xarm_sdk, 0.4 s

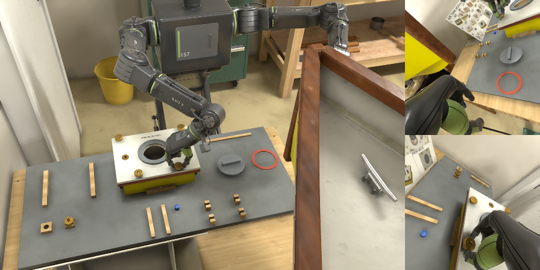R 538 -167 132, 1 -1 -100, -27 -96 0, 11, tips 14 28 124, 15 63 125, 7 45 63, -10 43 56, -22 42 51. L 497 297 190, 1 0 -100, -68 73 -1, 22, tips 15 -21 124, 15 -73 125, 7 -43 74, -10 -40 66, -21 -39 60. Base. Camera 1373 -309 1095, -69 18 -70, 25 97 1
right.set_servo_cartesian([538.0, -167.5, 131.6, 179.8, -0.6, -15.4])
right.set_gripper_position(93)
right.move_thumb(14.1, 28.2, 124.0)
right.move_index(15.2, 62.9, 125.0)
right.move_middle(6.7, 44.6, 62.6)
right.move_ring(-10.4, 43.1, 55.6)
right.move_little(-22.1, 42.2, 51.0)
left.set_servo_cartesian([497.2, 297.0, 190.1, -179.6, 0.2, -136.8])
left.set_gripper_position(197)
left.move_thumb(15.3, -20.9, 124.3)
left.move_index(14.9, -73.1, 125.4)
left.move_middle(6.7, -43.1, 74.3)
left.move_ring(-9.7, -40.1, 66.1)
left.move_little(-21.0, -39.4, 59.8)
base.move(0.0, 0.0, 0.0)

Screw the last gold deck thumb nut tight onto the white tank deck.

right.set_servo_cartesian([538.6, -166.8, 131.4, 180.2, -0.1, -40.7])
right.set_gripper_position(0)
right.move_thumb(17.2, 40.0, 121.1)
right.move_index(16.5, 53.5, 122.5)
right.move_middle(6.7, 44.7, 62.7)
right.move_ring(-10.6, 43.4, 55.3)
right.move_little(-21.4, 41.3, 50.7)
left.set_servo_cartesian([497.6, 296.0, 190.6, -179.6, 0.3, -136.8])
left.set_gripper_position(194)
left.move_thumb(15.0, -20.2, 124.3)
left.move_index(14.9, -72.8, 125.4)
left.move_middle(6.6, -43.1, 74.5)
left.move_ring(-9.7, -40.6, 65.5)
left.move_little(-20.8, -39.4, 59.9)
